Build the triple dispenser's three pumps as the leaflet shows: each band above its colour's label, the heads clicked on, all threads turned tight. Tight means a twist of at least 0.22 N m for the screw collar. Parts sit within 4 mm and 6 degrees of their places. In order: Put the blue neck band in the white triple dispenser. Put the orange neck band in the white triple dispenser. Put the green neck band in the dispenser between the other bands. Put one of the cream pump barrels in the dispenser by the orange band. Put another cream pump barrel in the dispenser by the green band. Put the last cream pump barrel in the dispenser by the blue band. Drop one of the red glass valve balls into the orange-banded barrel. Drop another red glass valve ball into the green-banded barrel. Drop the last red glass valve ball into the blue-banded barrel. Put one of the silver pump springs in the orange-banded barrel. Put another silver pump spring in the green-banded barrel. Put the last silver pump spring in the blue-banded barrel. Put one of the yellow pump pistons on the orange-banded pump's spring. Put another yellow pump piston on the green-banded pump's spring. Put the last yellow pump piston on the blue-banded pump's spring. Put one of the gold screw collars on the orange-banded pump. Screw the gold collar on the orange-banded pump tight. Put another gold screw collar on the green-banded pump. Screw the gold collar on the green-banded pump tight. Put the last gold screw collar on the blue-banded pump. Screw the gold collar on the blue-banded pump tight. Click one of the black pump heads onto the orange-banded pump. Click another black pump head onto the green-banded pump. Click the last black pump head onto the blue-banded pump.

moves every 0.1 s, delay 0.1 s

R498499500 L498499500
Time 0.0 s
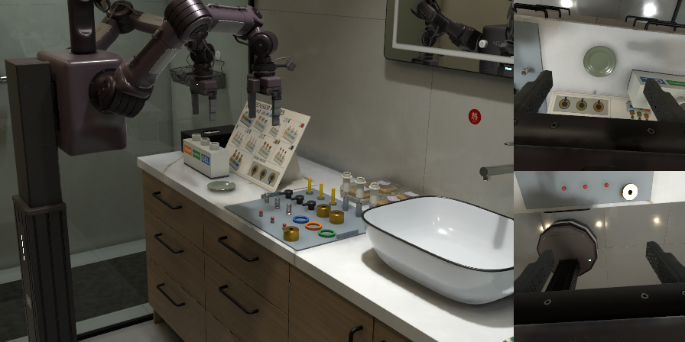C517 R506601703500600500554500416110e459524644 L456619796500600500446500584110e384535817

R498497500 L498498500
R498492500e502493503 L499493500e502494499
R498486500e502486503 L499486500e503487499
R498480500e502481504 L498480500e502482499
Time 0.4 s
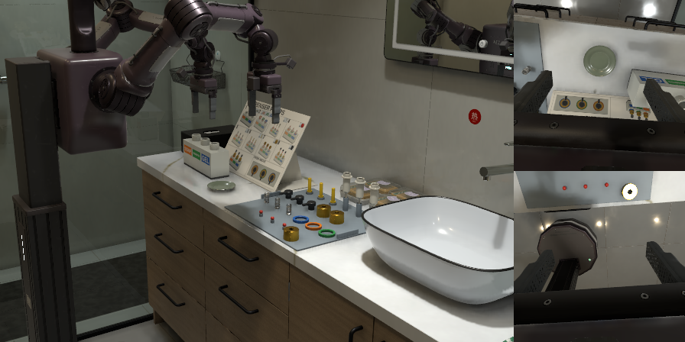C517 R506598703500600500554500416110e459521643 L456615796500600500446500584110e384532816

R498475500e500478505 L498476500e502480499
R499474500e500477505 L498474500e502479498
R499477500e501479504 L498477500e502480499
R498480500e502480504 L498480500e502481499
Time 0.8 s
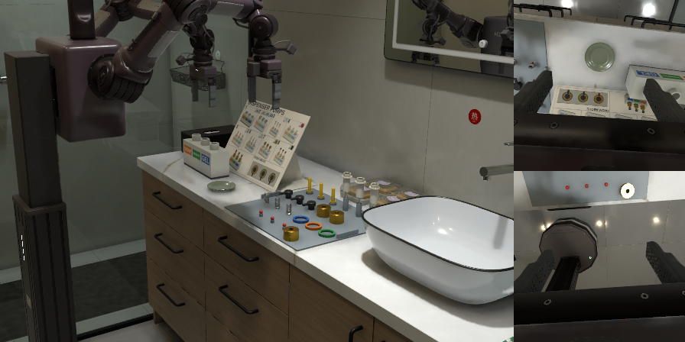C517 R506589703500600500554500416110e458514644 L456606796500600500446500584110e384525816

R498480500e502480503 L499481500e502481499
R499479500e502480503 L499480500e503481499
R499480500e502480503 L498480500e502481500
R498479500e502479504 L498479500e502480499
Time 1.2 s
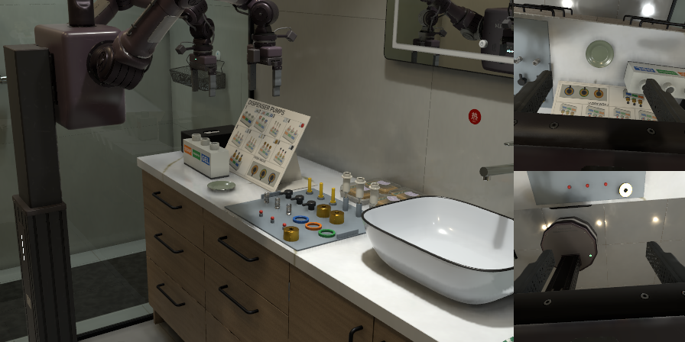C517 R506579703500600500554500416110e458503644 L456596796500600500446500584110e384514816

R498480500e502480503 L498480500e502481499
R498480500e502481503 L498481500e503482500
R498480500e502480503 L498480500e502481500
R498480500e502480503 L498480500e503481499
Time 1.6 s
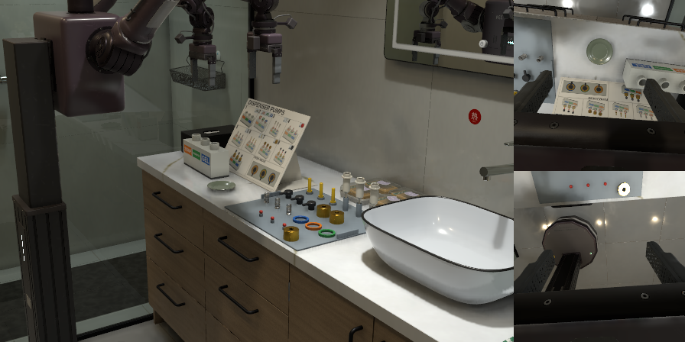C517 R506570703500600500554500416110e458494644 L456587796500600500446500584110e384505816

R498484500e503482503 L498484500e503483500
R498490500e504487503 L498491500e503489500
hold
hold
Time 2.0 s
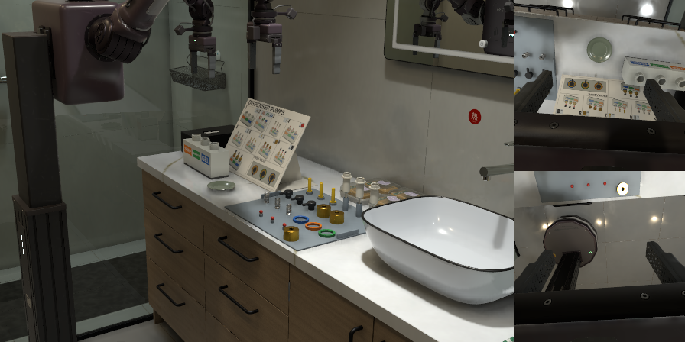C517 R506565703500600500554500416110e459489643 L455583796500600500446500584110e384499817

hold
L499498500
hold
B501499500
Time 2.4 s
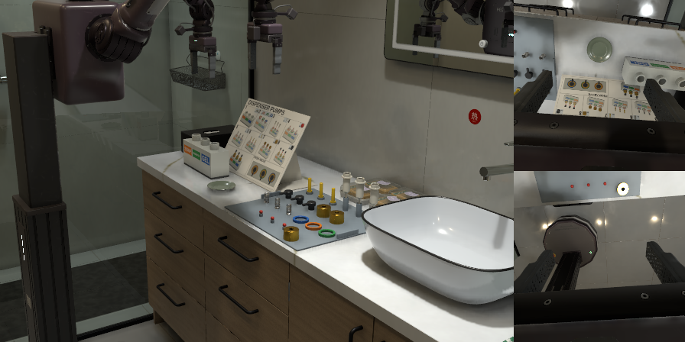C517 R506565703500600500554500416110e459488643 L456583796500600500446500584110e384499817

R498499500 B506493498
B514485495
B522476491
B529469489
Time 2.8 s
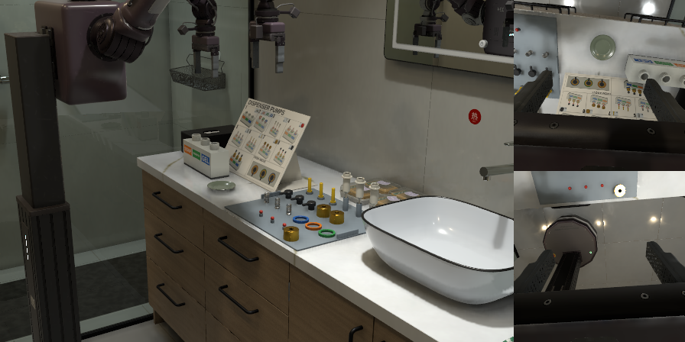C517 R512565700500600500553499415110e466488641 L463582794500600500447501585110e394499814

B535462487
B540458485
B542455484
B542454484
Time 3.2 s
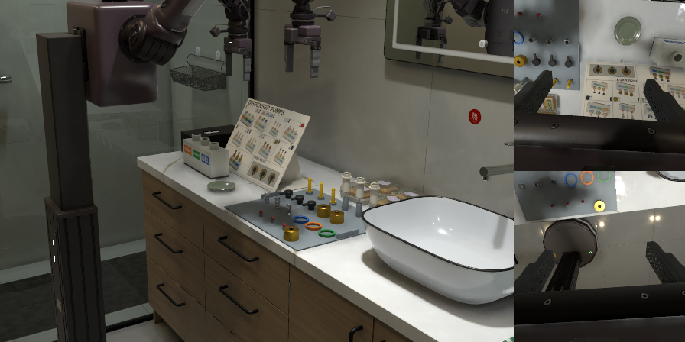C517 R538566686499600500549500413110e487488630 L493583782500600500451500587110e423499807

B541455485
B539457485
B535461486
B530467489
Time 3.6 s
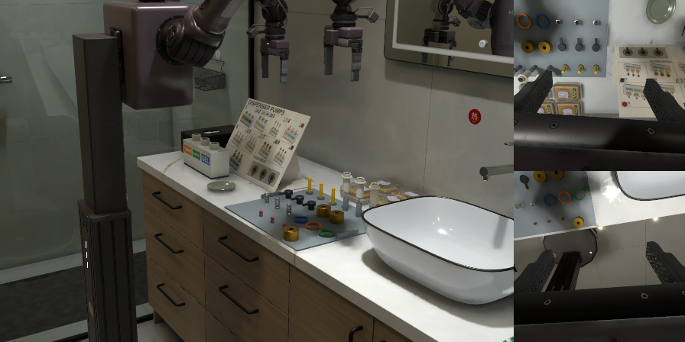C517 R559566672500600500546500411110e503488620 L518583770500600500454500589110e446499799

B524475491
B517483494
B509491497
hold
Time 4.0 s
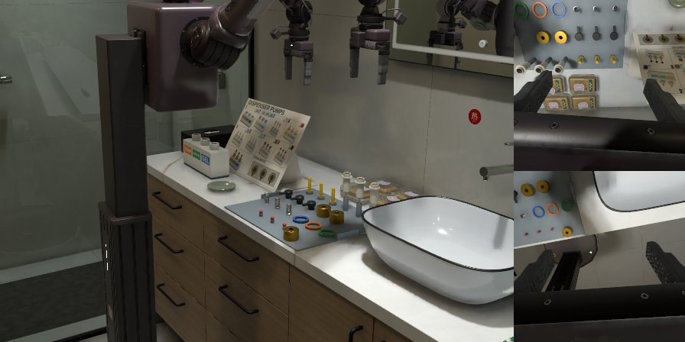C517 R573566664499600500543500410110e517488611 L534583763499600500457500590110e465499793

hold
hold
hold
hold
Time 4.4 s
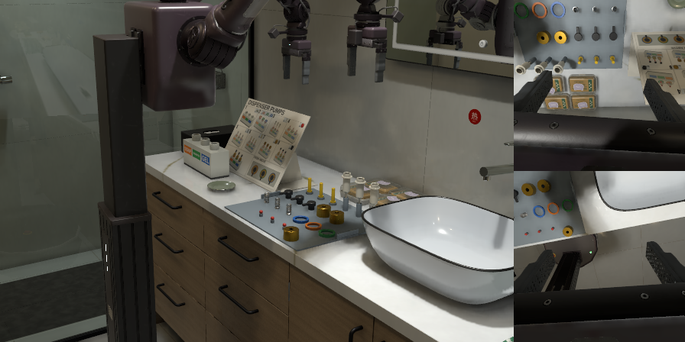C517 R570565665500600500543500410110e517488612 L532582764500600500456500590110e465499793

hold
hold
hold
hold
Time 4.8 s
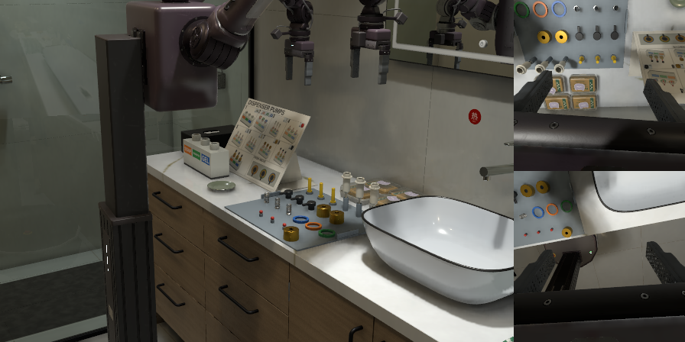C517 R572566664499600500543500410110e517489612 L534583763500600500457500590110e465499792

hold
L499500500500523500500e501493493
L500500500500545500500
L499499500500552500500e499489490
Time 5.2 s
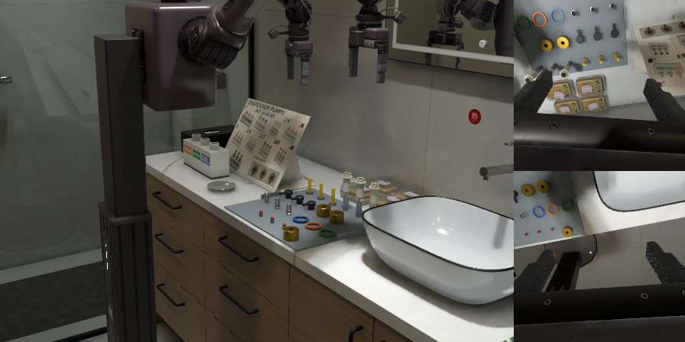C517 R572565665500600500543500410110e517488612 L534583763500600500489500599110e465497791

L498500500500553500500
R498499500 L498499500500553500500e499489490
L498499501500553500500
L498499501500553500500
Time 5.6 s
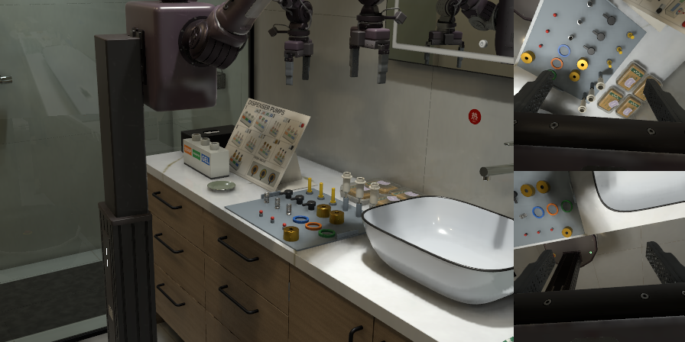C517 R572565664500600500543500410110e517488611 L534583763500600500565500576110e463492787

L498499500500553500500e502500498
L498499500500553500500
L499500501499553500500e502503500
L498500501500553500500
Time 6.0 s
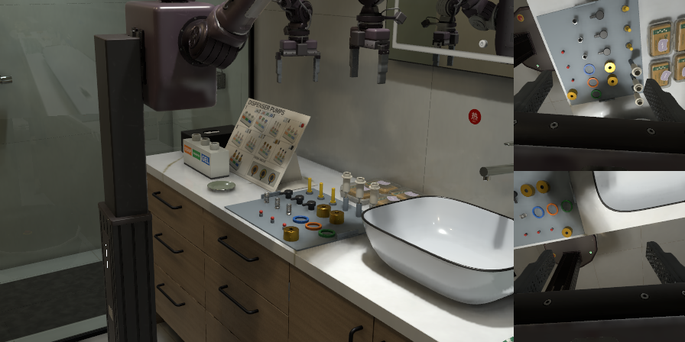C517 R572566664500600500543500410110e517488611 L533583763499600500599500515110e463491786

L498499500500553500500e502501500
L498498500500553500500e503503502
L498501500500549500460
L499510496500529500460
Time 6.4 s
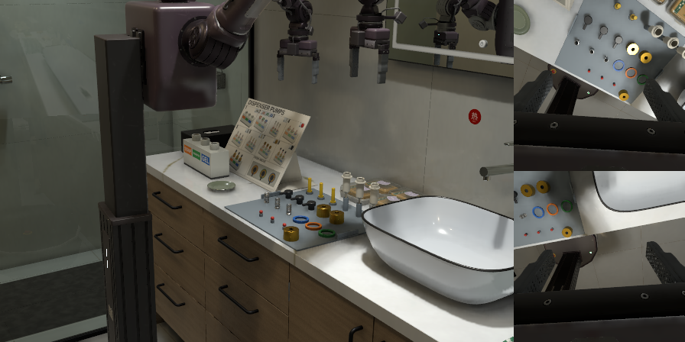C517 R572566664500600500543500410110e517489611 L533583763499600500574501432110e463491786

L499519491500507500460
L499532487500496500500
L500541483499494499500
L500546480499493499467
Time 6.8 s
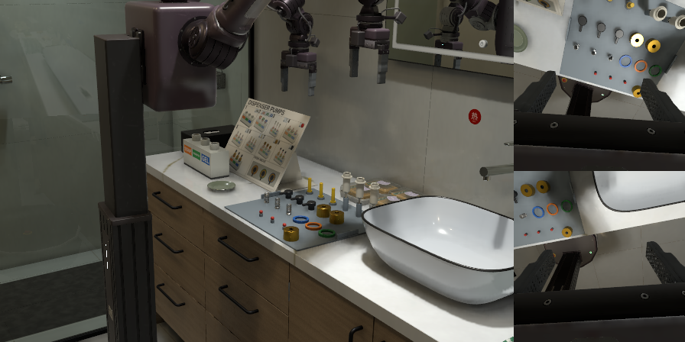C517 R572566664500600500543500410110e517489612 L534596757499600500572500431087e469497787

L499547480500492500500
L499546480500493500500
L500546480500493499500
L500546479500493499500
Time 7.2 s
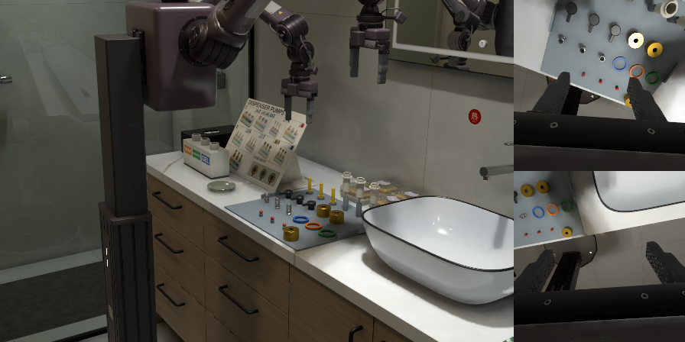C517 R572566664500600500543500410110e517489612 L534615750499600500579501438069e477506786

L499547480500492499500e523530487
L499547480500492499500
L500546480500493500500
L500546481500493500500
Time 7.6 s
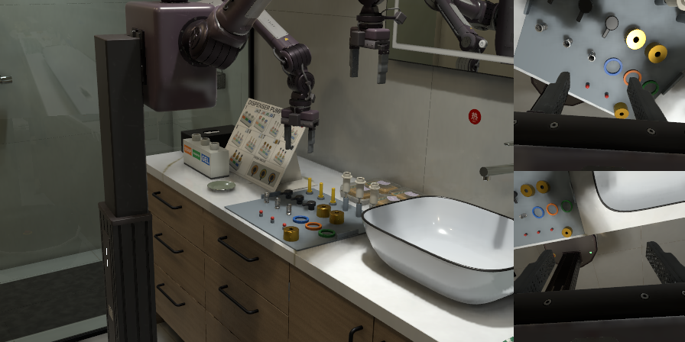C517 R572566664500600500543500410110e517489612 L535639739499600500586501449069e490524779

L500546480500493499500
L499546480500493499500
L499546480500493499500
L500545481500493499500e506544481
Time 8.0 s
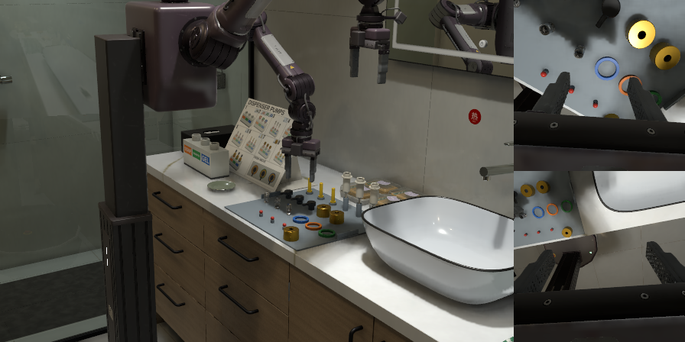C517 R572566664500600500543500410110e517489612 L535660730500600500591500459069e495541771

L500542482500493499500e502547483
L499532486500495500500e498539487
L499521491500497500500
L499510496
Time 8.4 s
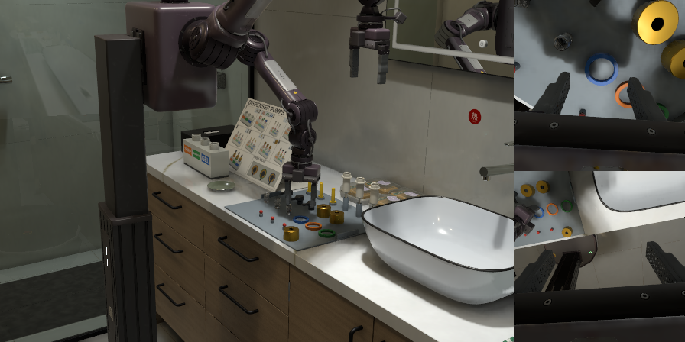C517 R572566664500600500543500410110e517488612 L535675723499600500594501466069e495557765

hold
hold
hold
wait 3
L498499501
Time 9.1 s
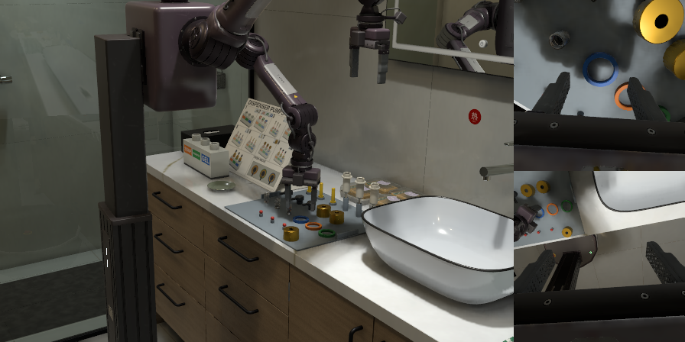C517 R572566664500600500543500410110e517488612 L535676723500600500594500466069e495558764

hold
hold
hold
L499507500e498511497
L500516499e495520495
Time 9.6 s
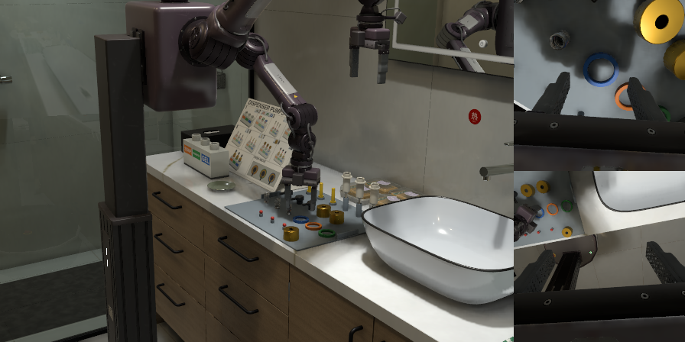C517 R572566664500600500543500410110e517488612 L535676723500600500594500466069e495560764

L500518499e494523494
L499515500500500499479e494520496
L498511500e495515497
L498507501e497510496
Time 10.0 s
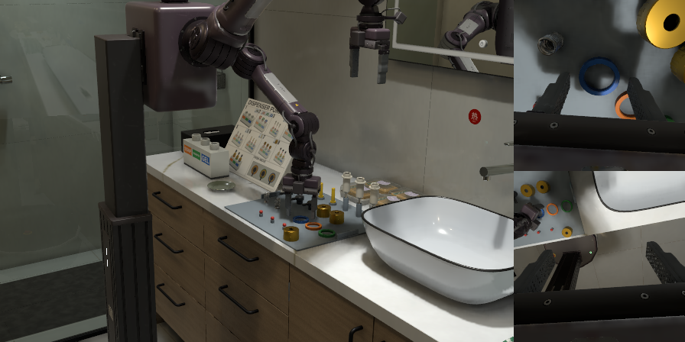C517 R572565664500600500543500410110e517488612 L536684723500600500594500466069e493568763

L499503501500499500500
hold
hold
hold
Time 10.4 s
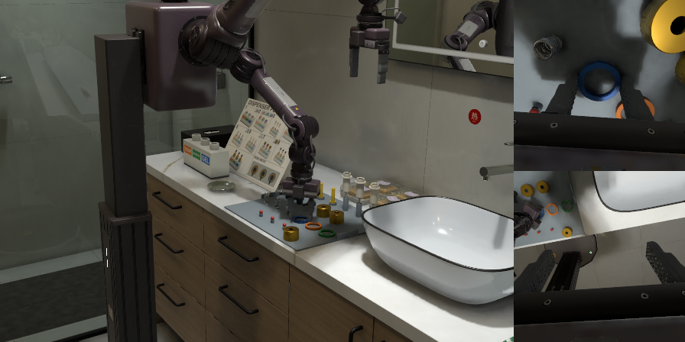C517 R572566664500600500543500410110e517488612 L536685723500600500594500467050e492569762

hold
hold
L498488501
L497476503
L491469513
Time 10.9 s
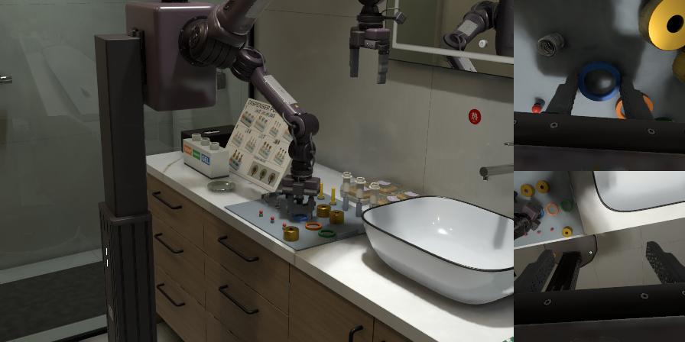C517 R572566664500600500543500410110e517488612 L536682723500600500594500467050e492568764

L484468523
L478475535
L472485543
L470491547e477486541
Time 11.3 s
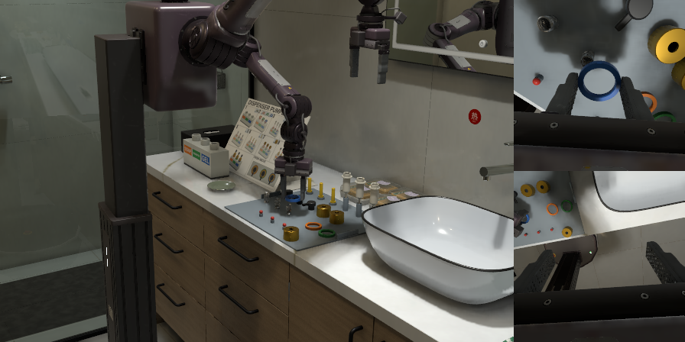C517 R572566664500600500543500410110e517488612 L528670735501600500594500467050e489559779

L470492547e475483538
L470491546
L470491545
L470491546
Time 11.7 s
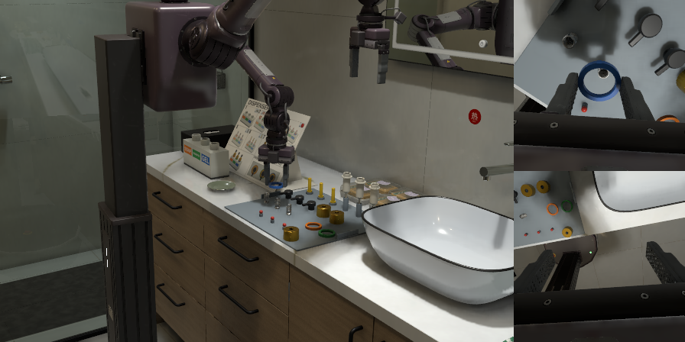C517 R572566664500600500543500410110e517489612 L516666756501600500594499467050e477552797

L470491547e458494530
L470492547e455495527
L470492546e456493522
L471491546e452496519
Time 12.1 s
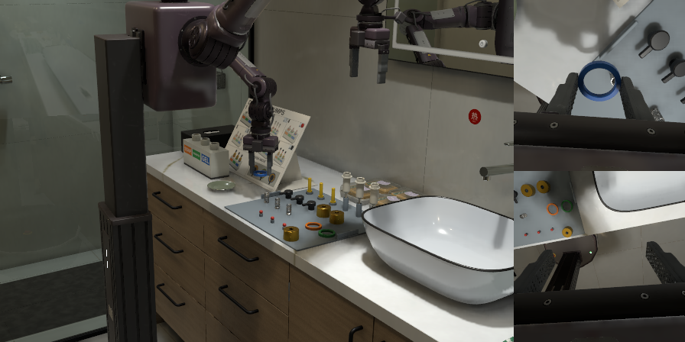C517 R572565665500600500543500410110e517488611 L502662779501600500594500467050e453547814

L471491546
L470491546
L471491545
L471491545e458500503
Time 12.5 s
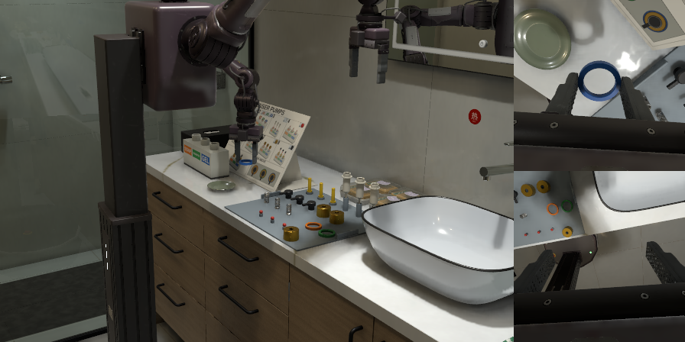C517 R572565665500600500543500410110e517488611 L489658800500600500594500467050e432544819

L471491546e459499501
L470491546
L471490546
L471491545
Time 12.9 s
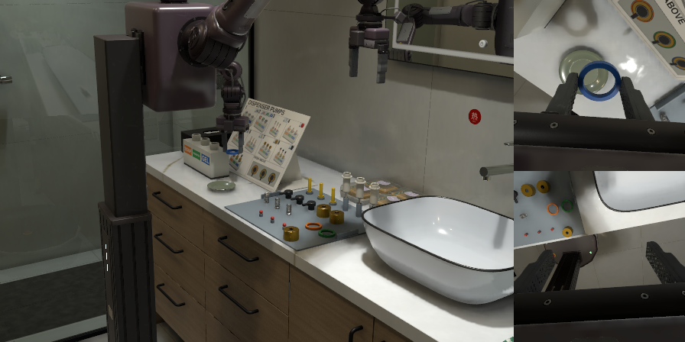C517 R571565665500600500543500410110e517489612 L478655818501600500594499467050e418544819

L471491545
L472491544
L473491541
L479493532
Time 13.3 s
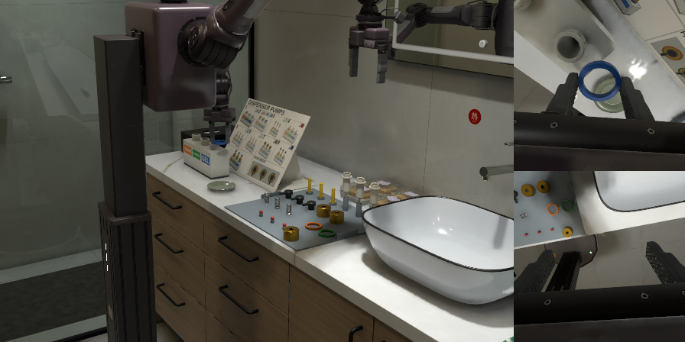C517 R571565665500600500543500410110e517489612 L466651839500600500594500467050e406543817

L486495521
L493497510
hold
hold
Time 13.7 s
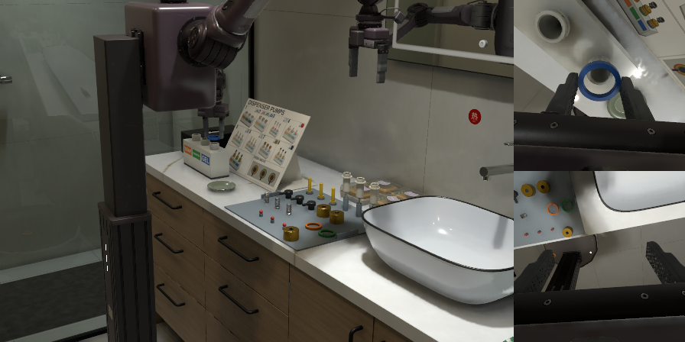C517 R571565665500600500543500410110e517489612 L461650847500600500594500467050e403543817

L499499498
hold
L499501499
L500503499
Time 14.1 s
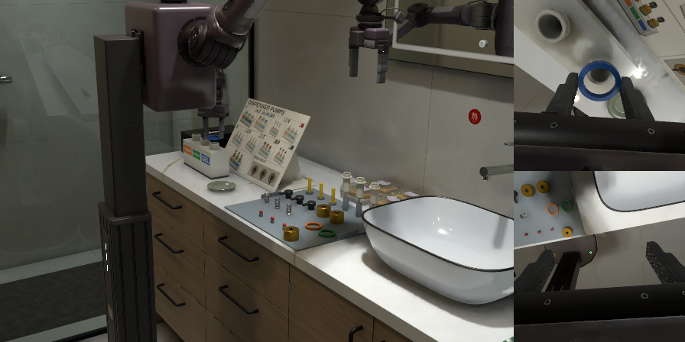C517 R571565665500600500543500410110e517489612 L461650847500600500594500467050e403543817

L500505499
L500506499
L500504499
hold
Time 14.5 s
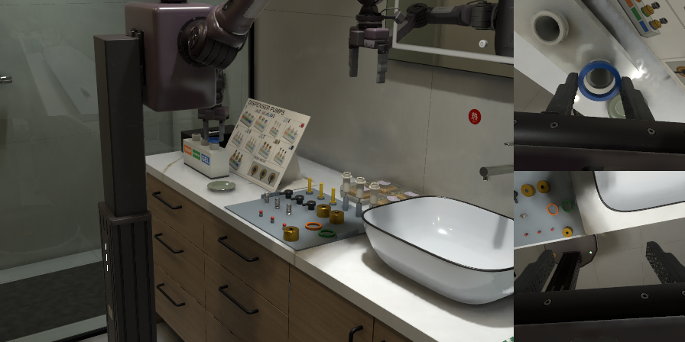C517 R572565665500600500543500410110e517489612 L461653847500600500594500467050e405544817

L499499498
hold
hold
hold
L500499498
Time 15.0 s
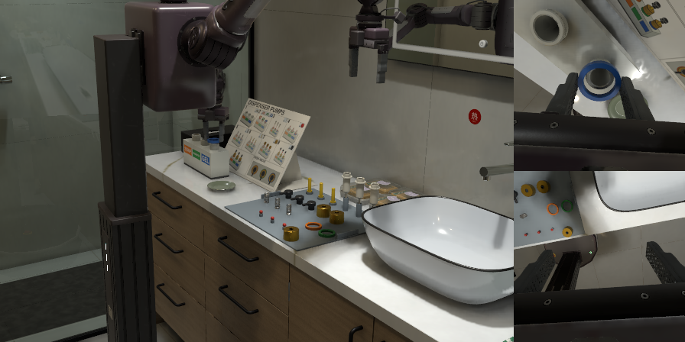C517 R571565665500600500543500410110e517489612 L461653847500600500594500467050e405544817

L501499497
hold
hold
hold
L499499500
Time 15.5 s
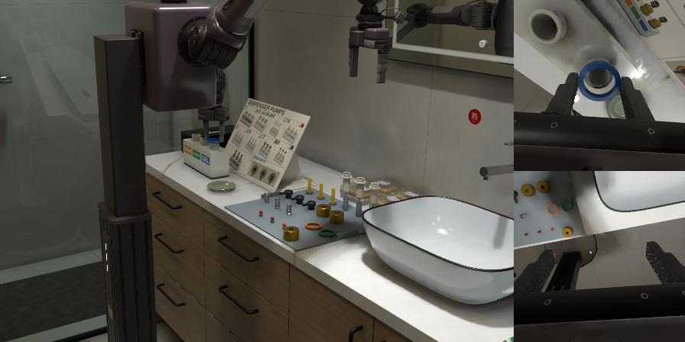C517 R571565665500600500543500410110e517489612 L461653847500600500594500467050e405544817

L498500500
L498503499
L499507499
L500510499
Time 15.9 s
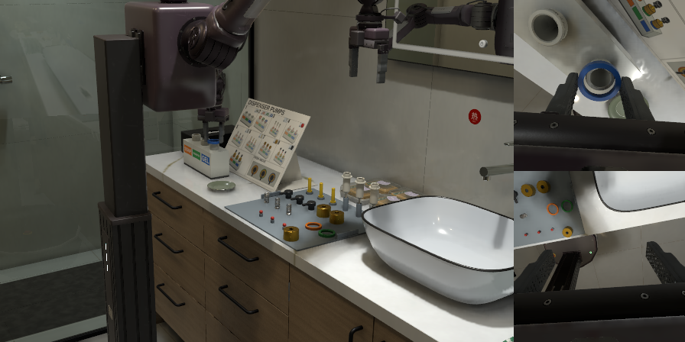C517 R571565665500600500543500410110e517489612 L461654847500600500594500467050e405544817

L500512499e511500503
L499511499e511500503
L500508499
L499504498
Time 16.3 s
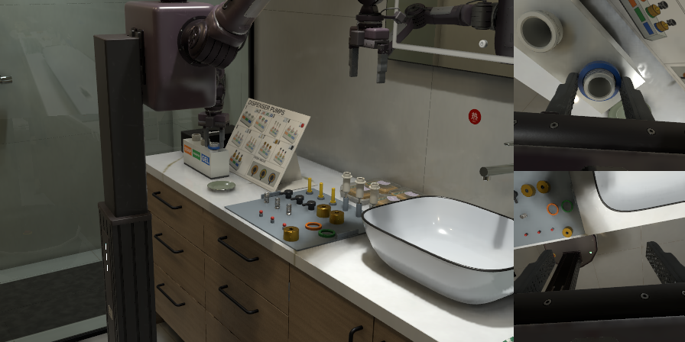C517 R572565665500600500543500410110e518489612 L461660847500600500594500467050e409544818

hold
hold
L499499499500500500513
hold
hold
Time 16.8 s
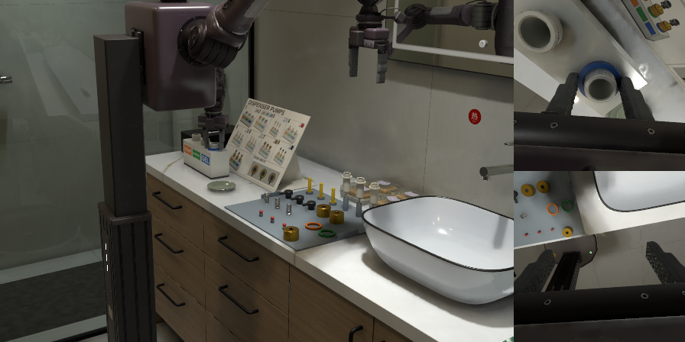C517 R571565665500600500543500410110e517489612 L461660847500600500594500467050e409544818

hold
hold
hold
L500493499
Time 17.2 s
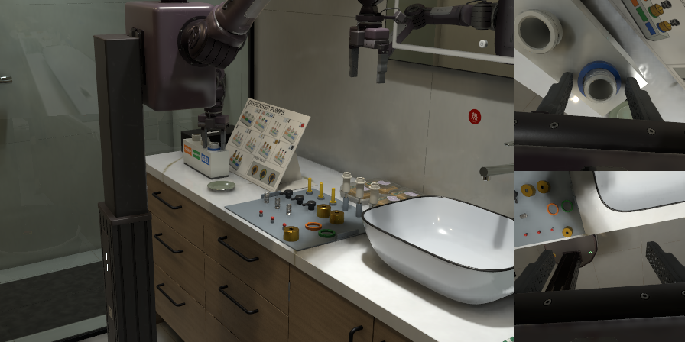C517 R571565665500600500543500410110e517489612 L461660847500600500594500467063e409544818

L500482499
L501475496501502500506
L503475491502506499500
L510483481502509499500
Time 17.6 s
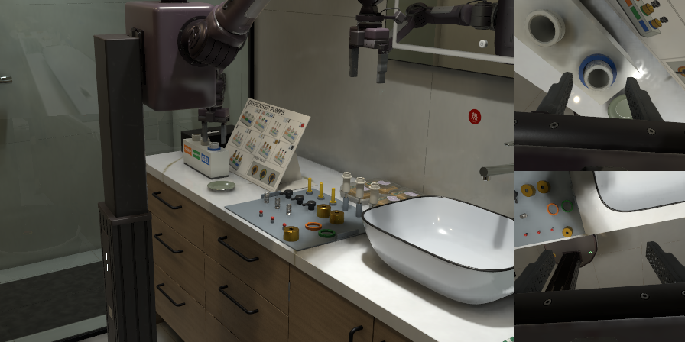C517 R571565665500600500543500410110e517489612 L462651846501600501593500463063e404543817

L518495469503511499500
L524504460504512499500
L527508456503512498500
L527508455503513498500
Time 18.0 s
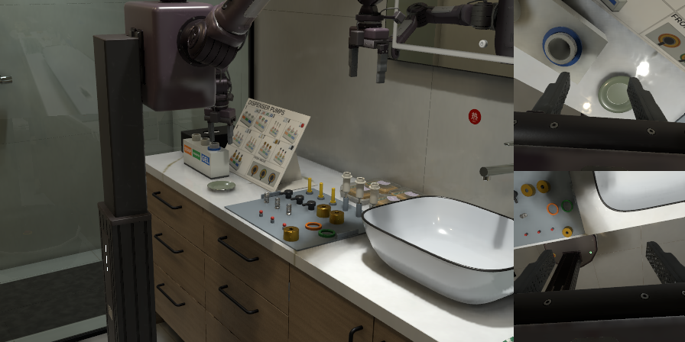C517 R571565665500600500543500410110e518489612 L470651832503600505586500449069e404543817

L526508455503513497500e525501505
L527507454503513497500e528500506
L527507454503513497500e533502505
L526508454503513497500e536505503
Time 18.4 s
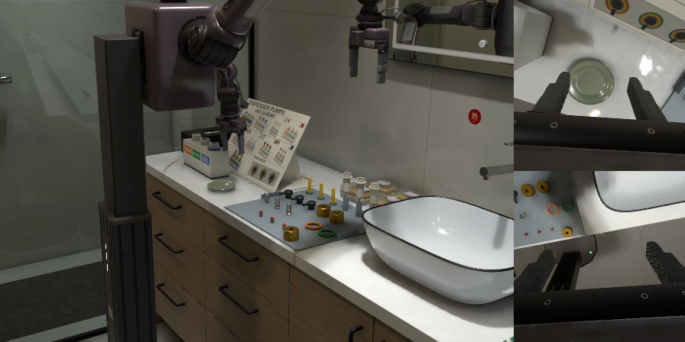C517 R571565665500600500543500410110e517489612 L482655812508599509574500433069e414543819

L527508455503513497500e540506501
L527508455502513497500e543507498
L527508454502512496500
L526508454502512496500
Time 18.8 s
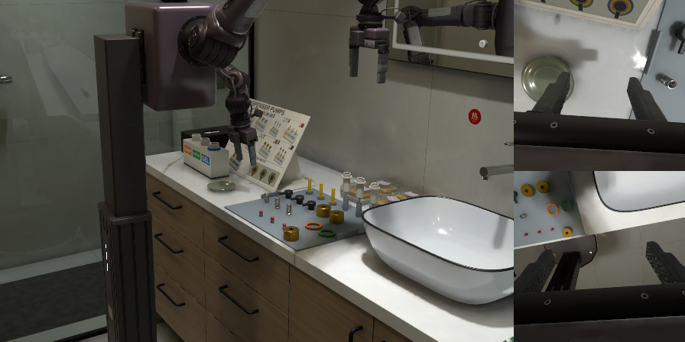C517 R572566665500600500543500410110e518489612 L495660790516598511558500418069e436547819

L527507454502513496500
L527507454502513496500
L526508455502513496500e545512481
L527508454502513496500
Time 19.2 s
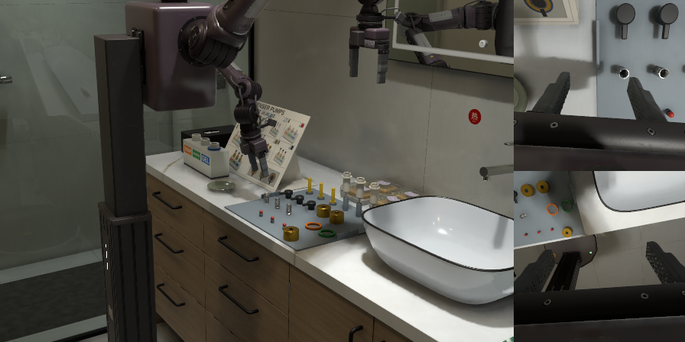C517 R572565665500600500543500410110e517488612 L507664769523597510540500408069e455553813

L527507454501513496500
L526507455501513496500
L527507455501513496500
L526508454501513496500
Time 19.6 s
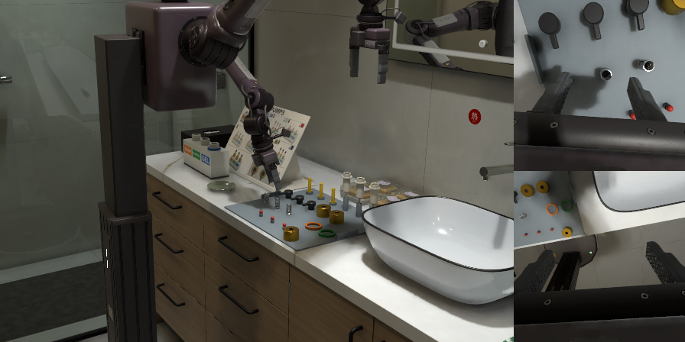C517 R572565664500600500543500410110e517489612 L520667749530595507521500402069e471559801

L526507454500513496500e530510469
L526507454500513496500e528508468
L527507454500513495500e525509466
L526507455500512495500
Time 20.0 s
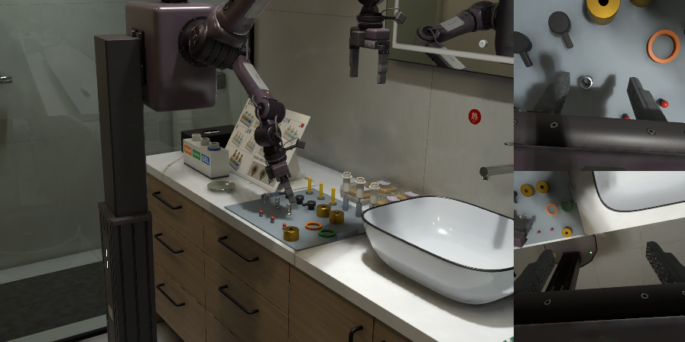C517 R572566664500600500543500410110e517489612 L532671728537593501501500400069e483564787

L525507456500512496500
L520506463499511497500
L514504473499508497500
L508502485500504498500
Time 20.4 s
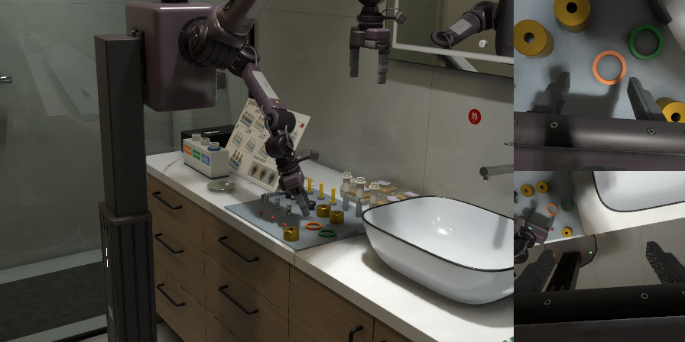C517 R572566664500600500543500410110e517489612 L541674711541591494485500401069e489567774

L503500495500502499500
L499499500
hold
hold
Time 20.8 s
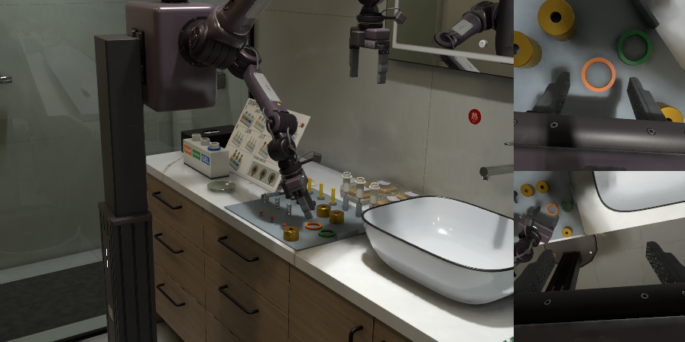C517 R572565664500600500543500410110e517489612 L542674709541591493483500401069e489567773

hold
hold
L498500502
hold
hold
